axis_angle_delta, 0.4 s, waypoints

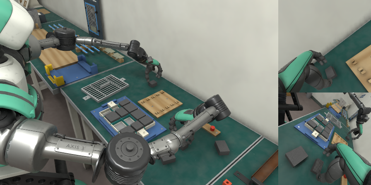R 585 -186 57, 0 2 -100, -26 97 1, 64, tips 15 7 124, 24 86 125, 6 86 125, -10 40 66, -21 39 59. L 678 238 51, 2 0 -100, -98 -21 -2, 51, tips 15 -14 125, 24 -80 125, 6 -80 125, -10 -40 66, -22 -39 60. Base. Camera 215 -658 670, 32 75 -58, 92 -40 -2

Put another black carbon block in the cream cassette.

right position: 0.1 -0.1 -2.9; rotation: -0.93 0.09 -0.37 0.1; gripper: 6.4; thumb: 0.0 0.0 0.0; index: 0.0 0.0 0.0; middle: 0.0 0.0 0.0; ring: 0.0 0.0 0.0; little: 0.0 0.0 0.0
left position: 0.0 0.0 0.0; gripper: 5.2; thumb: 0.0 0.0 0.0; index: 0.0 0.0 0.0; middle: 0.0 0.0 0.0; ring: 0.0 0.0 0.0; little: 0.0 0.0 0.0
base: 0.0 0.0 0.0
